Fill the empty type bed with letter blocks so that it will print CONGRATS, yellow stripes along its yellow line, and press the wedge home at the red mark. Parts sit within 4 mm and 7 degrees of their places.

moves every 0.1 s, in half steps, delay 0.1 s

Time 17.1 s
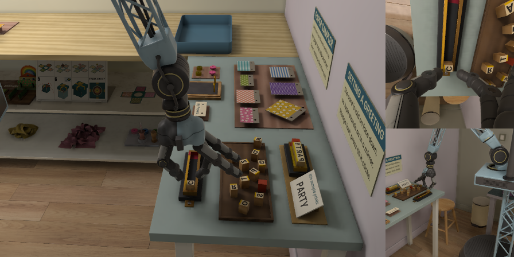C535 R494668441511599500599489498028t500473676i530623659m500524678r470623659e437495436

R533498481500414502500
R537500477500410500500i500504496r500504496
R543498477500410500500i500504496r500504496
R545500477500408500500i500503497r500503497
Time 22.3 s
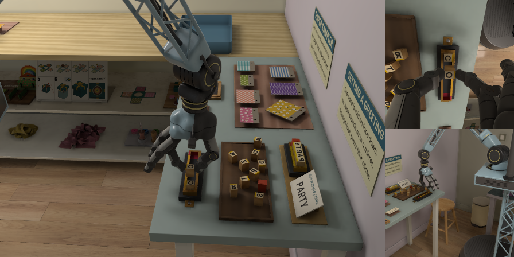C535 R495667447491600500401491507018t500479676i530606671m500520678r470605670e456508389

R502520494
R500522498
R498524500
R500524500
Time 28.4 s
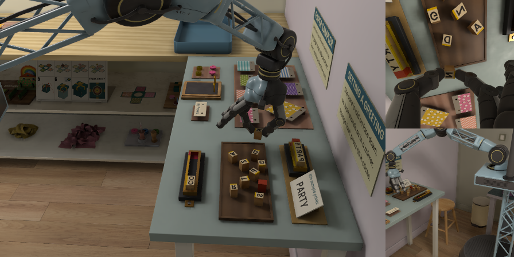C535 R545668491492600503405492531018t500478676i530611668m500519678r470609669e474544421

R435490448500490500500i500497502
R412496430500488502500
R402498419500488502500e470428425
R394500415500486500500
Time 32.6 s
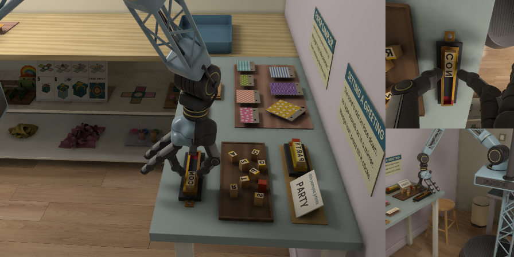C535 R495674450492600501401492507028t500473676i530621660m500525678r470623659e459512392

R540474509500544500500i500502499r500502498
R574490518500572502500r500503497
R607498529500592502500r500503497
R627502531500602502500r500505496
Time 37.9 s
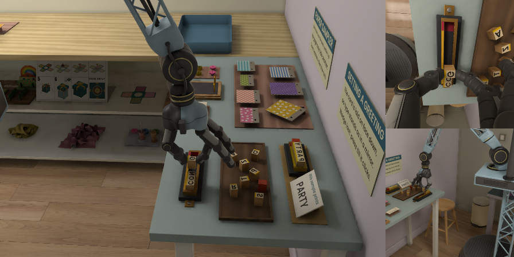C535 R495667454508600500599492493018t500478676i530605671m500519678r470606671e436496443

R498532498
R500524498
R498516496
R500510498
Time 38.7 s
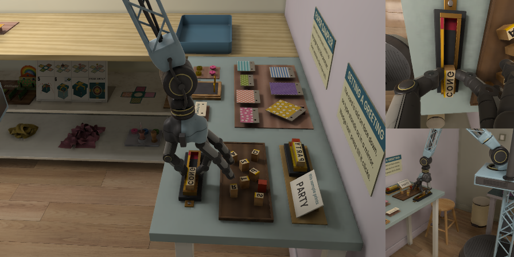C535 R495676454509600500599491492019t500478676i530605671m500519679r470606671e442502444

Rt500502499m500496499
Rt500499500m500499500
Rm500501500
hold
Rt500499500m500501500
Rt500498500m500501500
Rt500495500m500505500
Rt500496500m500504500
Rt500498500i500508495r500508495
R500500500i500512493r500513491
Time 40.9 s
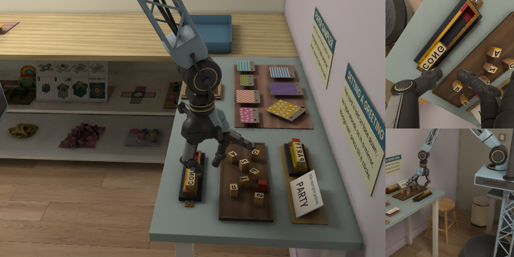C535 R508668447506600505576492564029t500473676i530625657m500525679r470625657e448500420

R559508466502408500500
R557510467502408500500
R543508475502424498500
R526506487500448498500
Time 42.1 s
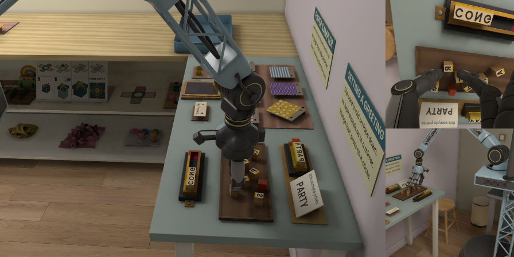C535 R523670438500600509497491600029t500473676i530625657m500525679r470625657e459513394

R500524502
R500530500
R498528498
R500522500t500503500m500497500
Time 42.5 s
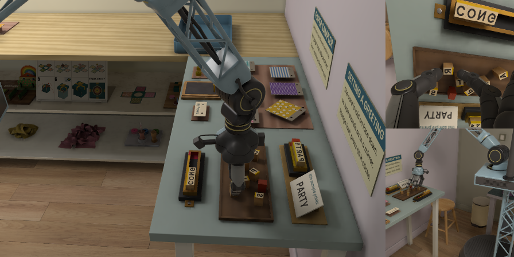C535 R523674439499600509496491600029t500473676i530625657m500525679r470625657e461515395

R500510500t500506500m500493500
hold
Rt500506500m500493500
Rt500501500m500497499
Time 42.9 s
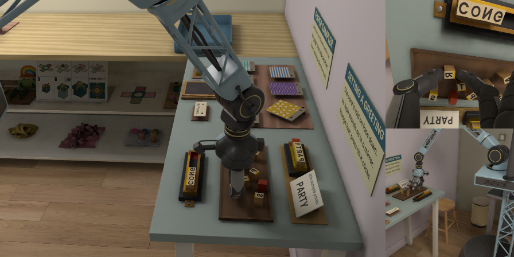C535 R523677438499600509496491600020t500477676i530625657m500520679r470625657e462517395

Rt500504498i500498501m500493497r500498501
R500498500i500495504m500492496r500495505
R500490500t500506498i500493506m500492497r500493506
R500480500i500492506r500492506
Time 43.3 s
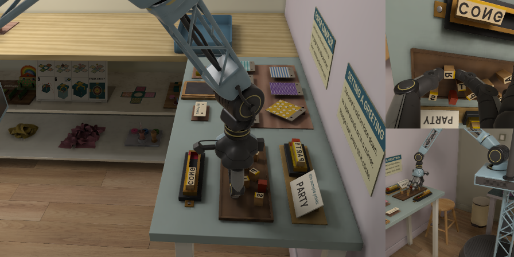C535 R523677438500600509496491600018t500477676i530622659m500519678r470622659e462517395

R500464500i500492506r500492506
R498452502500496500500i500493505r500493505
R490450506500480500500i500493505r500492505
R480460515500458500500
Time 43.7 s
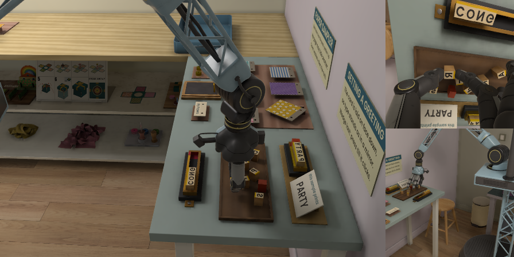C535 R523671439500600509495491599018t500478676i530613666m500519678r470613666e460513394

R459476533500430500500
R439492550500408500500i500497501r500497502
R424500560500396500500
R420502564500392500500
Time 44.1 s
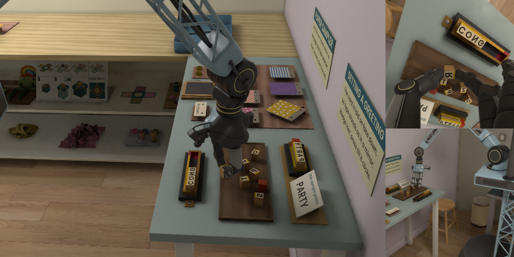C535 R517665443497600508460491591018t500478676i530608670m500519678r470607670e457510391

R422504562500392502500i500499501
R428508558500398502500
R451508541500420500500
R471506525500448500500
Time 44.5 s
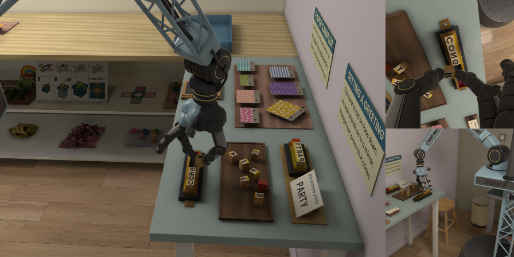C535 R500666457492600503405491531018t500478676i530606671m500519678r470606671e459512392

R488502510500474500500
R496502504500492502500
hold
R500500498
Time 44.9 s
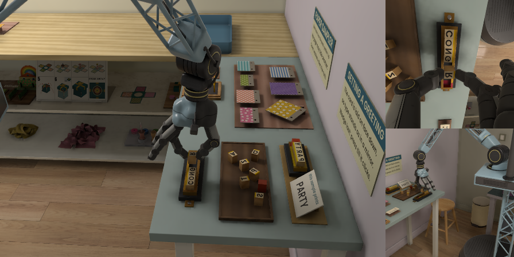C535 R496667460491600500401491506018t500478676i530605671m500519678r470606671e460513393

hold
hold
R500504498500500498500
R500510496
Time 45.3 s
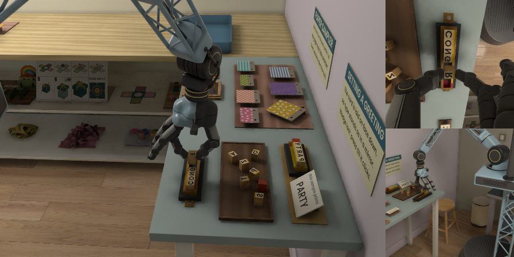C535 R496667460491600500401491507018t500478676i530605671m500519678r470606671e460514392

R500516496500500498500
R500520498500500498500
R498524500
R498524500
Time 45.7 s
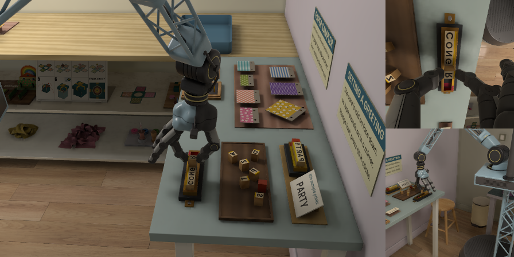C535 R496670459492600500401492507018t500478676i530605671m500519678r470606671e461514393

R500522498
R500520498
R500516498
R500512498
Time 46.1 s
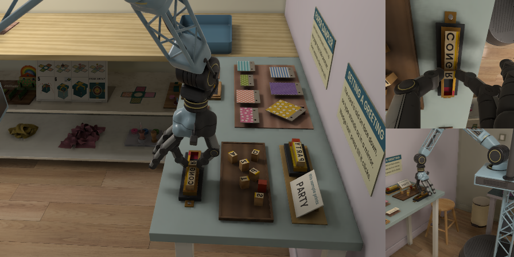C535 R496674459493600500401493507018t500478676i530605671m500519678r470606671e462517395

hold
hold
hold
Rt500504499m500495499
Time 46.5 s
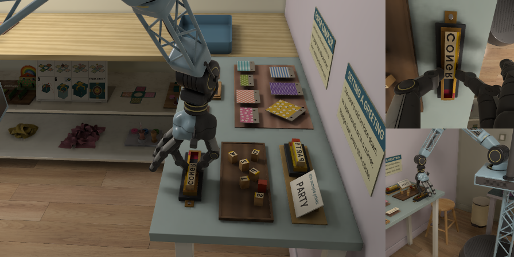C535 R496676459493600500401493507018t500478676i530605671m500519679r470606671e463518395

Rt500501500m500498500
Rt500499500m500501500
hold
Rt500499500
Rt500499500m500501500
Rt500496500m500503500
Rt500495500m500505500
Rt500497500i500505497r500504497
Ri500512492m500502500r500511492
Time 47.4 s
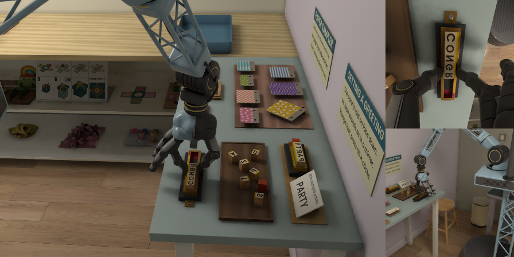C535 R496676459493600500401493507027t500473676i530605671m500524679r470606671e463518395

R500498500i500515490r500514490
R500490500i500513490m500500499r500513490
R500478500i500509493r500509493
R502464500500502500500r500506496
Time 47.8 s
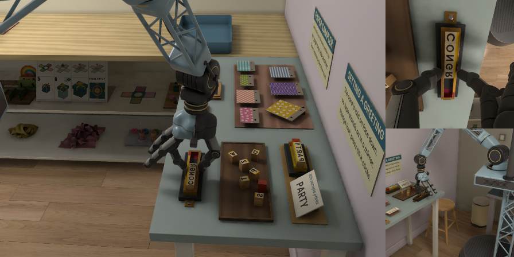C535 R496675459493600500401493507029t500473676i530620661m500525678r470620661e463517395

R510460504500512500500i500503497
R541468521500542500500r500502499
R579482538500576502500
R611500555502596502500i500501499
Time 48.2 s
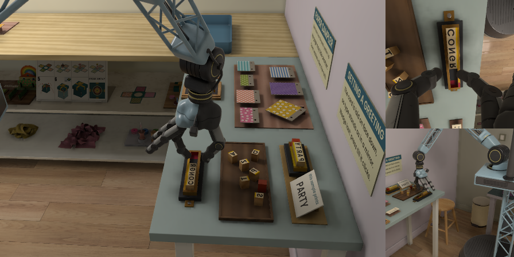C535 R501668461493600502404493526029t500473676i530624658m500525678r470625657e460514395

R619510557502600502500
R597512549502586500500
R567510534500568500500
R534506515500538498500
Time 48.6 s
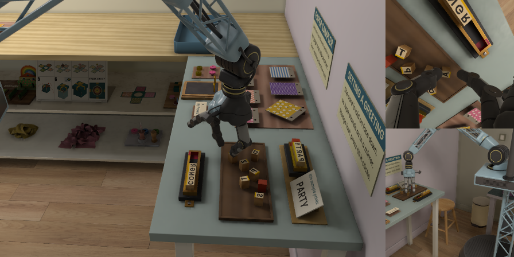C535 R522669472494600507439491579029t500473676i530625657m500525678r470624658e465521406

R512502504500514498500
hold
hold
hold
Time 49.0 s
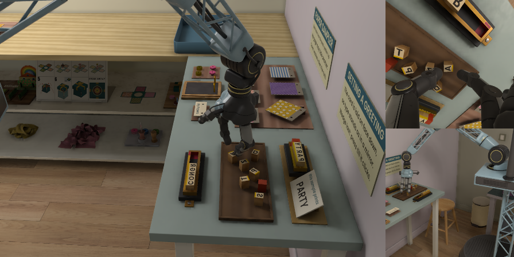C535 R525670473495600507448491585029t500473676i530625657m500525678r470624658e466523409

R500506500
R498514502
R498526504
R498532502
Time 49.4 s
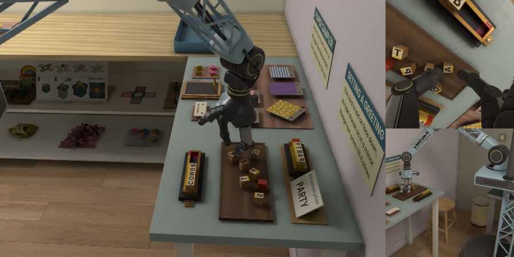C535 R525672474495600507448491585029t500473676i530625657m500525678r470624658e466524410

R498528500
R500520500t500503499m500499500
R500510500t500506499m500495500
Rm500492500
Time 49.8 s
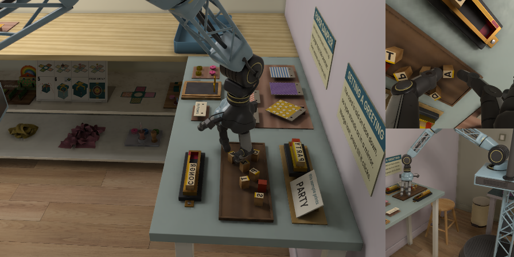C535 R525677474495600507448492585028t500474676i530625657m500525678r470624658e468527411

Rt500505500m500496500
Rt500505500m500496500
Rt500502500i500499501m500497499r500500499
R500498500t500503499i500494505m500494498r500497503
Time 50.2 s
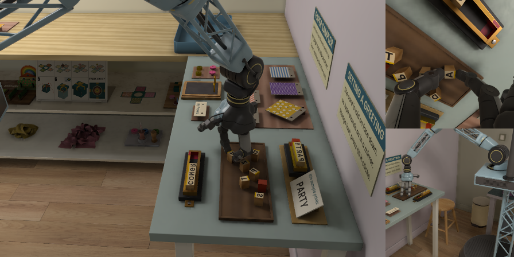C535 R525677474495600507448492585019t500478676i530625657m500521678r470624658e468527411

R500486500i500493506r500495504
R498472500t500504499i500492506m500492498r500495504
R498454500500498500500t500504498i500492506m500493498r500495504
R492446498500490500500i500492506r500494505
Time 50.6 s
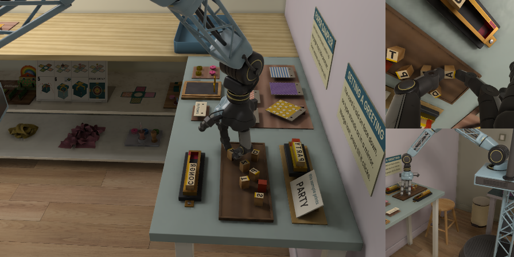C535 R524674474496600507448492585018t500478676i530617663m500519678r470617663e467526410

R462454487500460500500i500493505
R427470474500428500500i500493505r500498502
R395486463500404500500
R385498463500398500500
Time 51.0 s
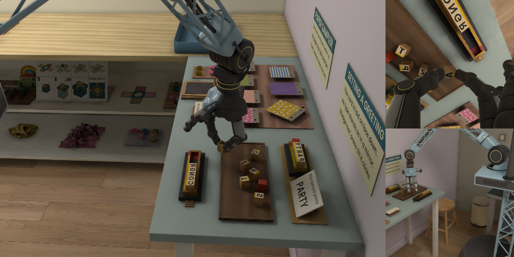C535 R515666470494600505422492562018t500478676i530609669m500519678r470613667e463518405

R401508469500410502500i500497501
R431510478500430502500
R464508489500460502500
hold
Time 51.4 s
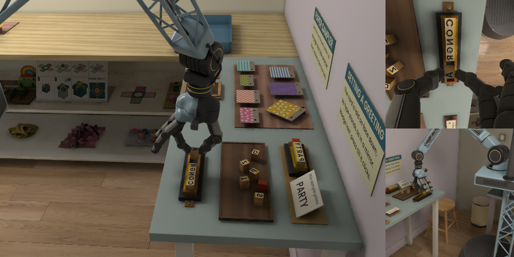C535 R497667464492600501401492509018t500478676i530605671m500519678r470611668e460514397

hold
hold
hold
R500504498500500502500
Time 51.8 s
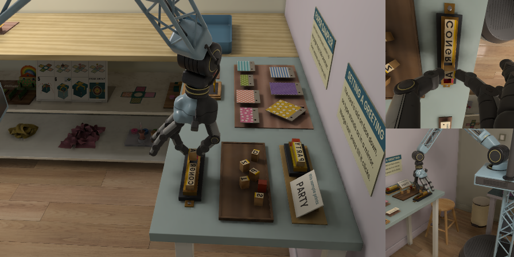C535 R496667464491600501401491507018t500478676i530605671m500519678r470611668e460514396

R500508496
R502516496500500502500
R502520498
R500524500
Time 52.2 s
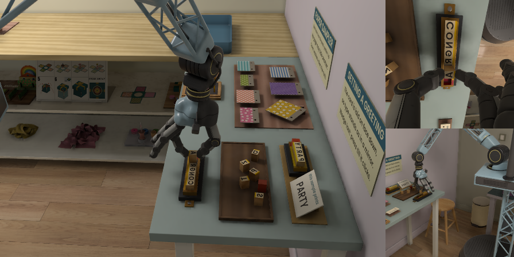C535 R496668464490600501401490507018t500478676i530605671m500519678r470611668e461515396

R500524500
R500522498
R500520498
R500516498
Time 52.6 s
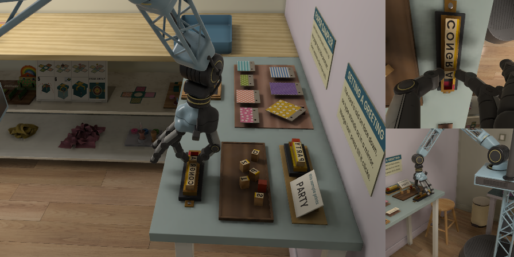C535 R496673464490599501401490507018t500478676i530605671m500519678r470611668e463519397

R500510498
R500506498
hold
hold
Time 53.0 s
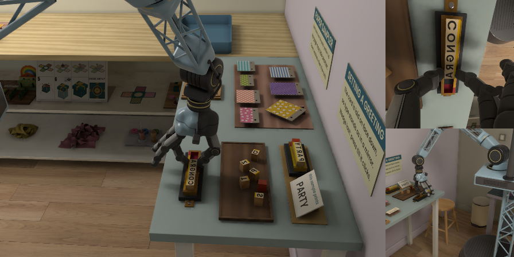C535 R496676463490600501401490507018t500478675i530605671m500519678r470611668e464520397

Rt500503499m500495498
Rt500501500m500498500r500501500
Rt500499500m500501500
hold
Rt500499500m500501500r500501500
Rt500499500m500501500
Rt500496500m500503500r500499501
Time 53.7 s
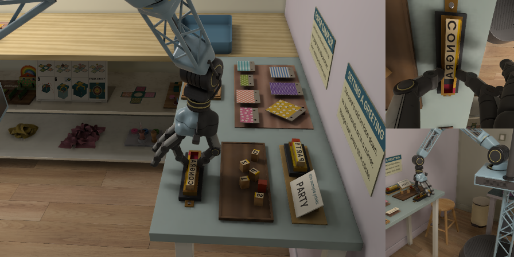C535 R496676463490600501401490507021t500477676i530605671m500521678r470612667e464520397

hold
Rt500498500i500505497m500503500r500503498
Rt500499500i500511493r500508494
R500498500i500515490r500507495
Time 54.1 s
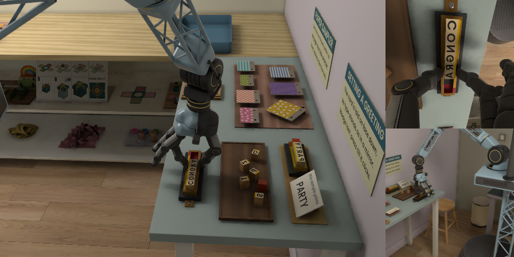C535 R496676463490600501401490507027t500474676i530605670m500524678r470611668e464520397

R500490500i500513491r500506495
R500480500i500509494r500506495
R500468500i500505496r500507494
R506462496500498500500i500503498
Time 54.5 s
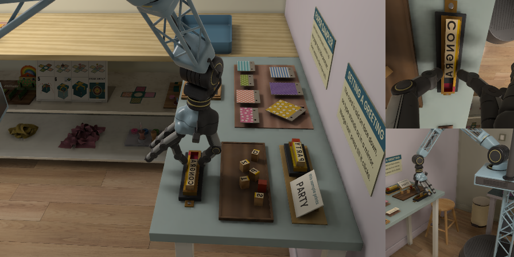C535 R496675463490600501401490507028t500474676i530620661m500525678r470618663e464519397

R528466485500492500500i500502498r500503497
R555480471500486500500
R587492456500482500500
R609502445500478500500r500503497
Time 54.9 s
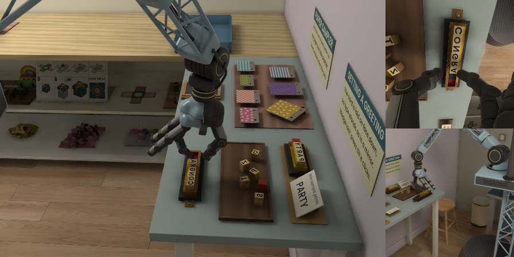C535 R502668461490600500400490502028t500474676i530624657m500525678r470623659e462517393

R618506439500476498500
R612512443500478498500
R583512458500482498500
R553510473500488498500r500504496
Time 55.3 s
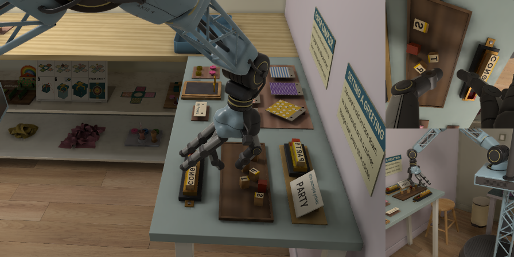C535 R524669449490600499401490486028t500474676i530625657m500525678r470622660e468528385

R522506489498494496500
hold
R500500502r500503497
R500500500500500500500e500502494
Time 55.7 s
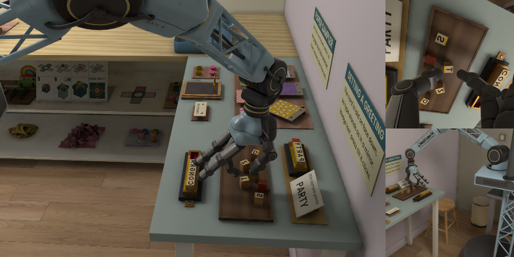C535 R531670446491600498402491480028t500474676i530625657m500525678r470622660e469532383

Rr500503497e502506492
hold
hold
R498506500r500503497
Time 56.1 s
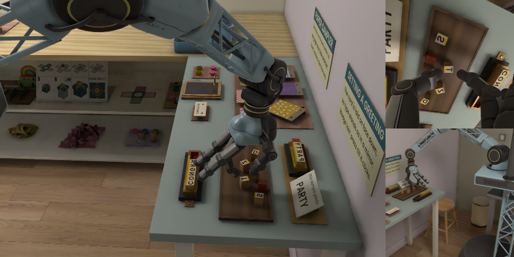C535 R531670446491600498402491480028t500474676i530625657m500525678r470621660e470533383

R496514500
R496524500500498500500
R498530500r500503497
R500528498
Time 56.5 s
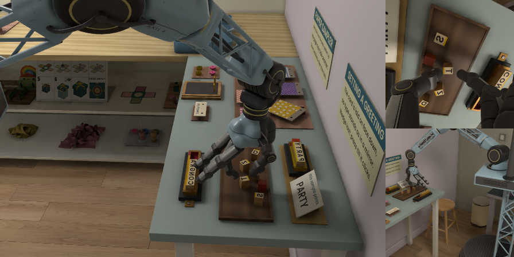C535 R530673446491600498402491480028t500474676i530625657m500525678r470620661e470534383

R500520500t500502500m500498500r500505495
Rt500505500m500494500
hold
R500500500t500505500m500494500
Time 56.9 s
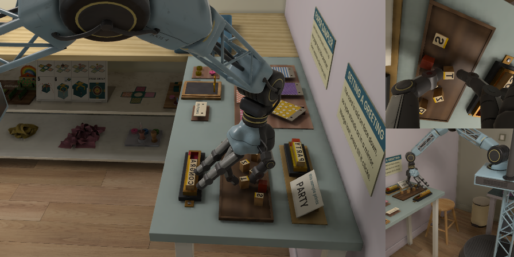C535 R530677446491600498403491479026t500474676i530625657m500524678r470619662e471537383

Rt500502500m500498500
Rt500502499i500498502m500495498r500504496
R500498500t500503498i500493506m500493497r500501499
R500490500t500505498m500492497r500498501
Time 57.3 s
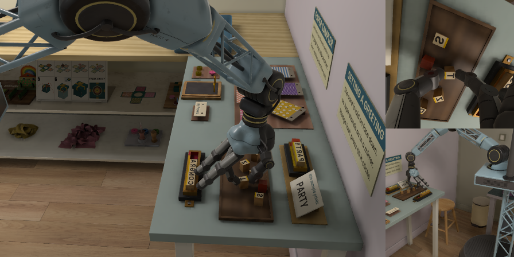C535 R530677446491600498403491479019t500478676i530625657m500520679r470619662e471537383

R500476500i500493506r500498502
R498458500t500505499i500492506r500499501
R498448500500502500500i500493505r500501500
R498452500500508500500
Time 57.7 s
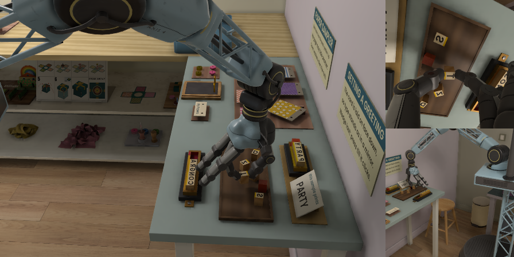C535 R530671446492600498403491479018t500478676i530615665m500519678r470614666e470534383

R496464502500518500500i500496503
R492480506500542500500i500495503r500497502
R484494510500564502500r500495503
R476500515500582502500e483456544
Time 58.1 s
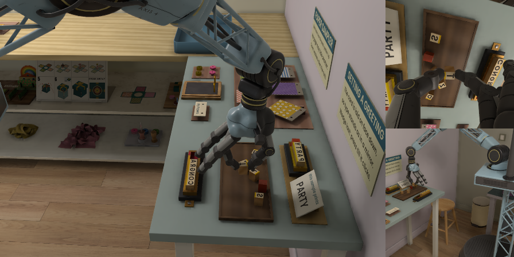C535 R529665447492600500400492500018t500478676i530609669m500519678r470613666e467527383

R471500519500592500500i500498501r500496502e477446555
R467498523500596500500i500498501r500496502e475446553
R465498521500596500500e475454545
R463500523500596500500e473456549
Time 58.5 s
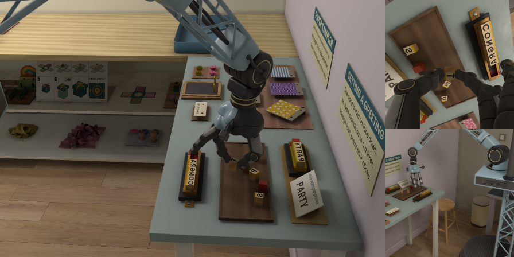C535 R524665450493600504416492553018t500478676i530606671m500519678r470608669e463518393

R459500527500598500500e470456557
R457500529500598500500e468456565
R459498525502598502500e466456571
R459500527502598502500e464460577
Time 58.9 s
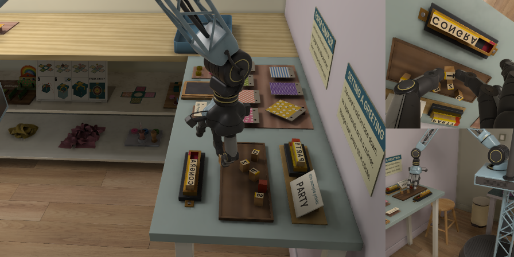C535 R515665456498600508477492597018t500478676i530605671m500519678r470606670e457509404

R459500527500600500500e462464581
R457502529498600500500e460468587
R459500527500598500500e456472591
R461502527500596502500
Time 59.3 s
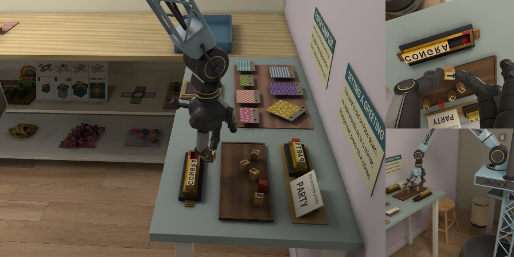C535 R507665461504600508546491588018t500478676i530605671m500519678r470606670e449501420

R463502525500596502500
R465504525500596500500
R467504523500596500500
R473504519498586500500
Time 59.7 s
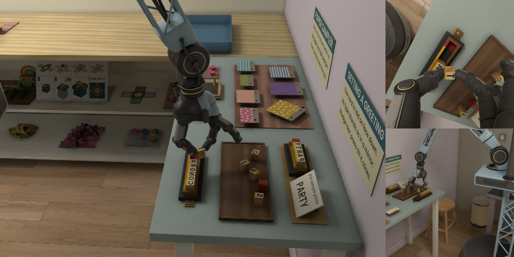C535 R500666466508600504591491539018t500478676i530605671m500519678r470606670e441498439

R482504514498572500500
R488502508500548500500
R494500504500526500500
R498500500500510500500
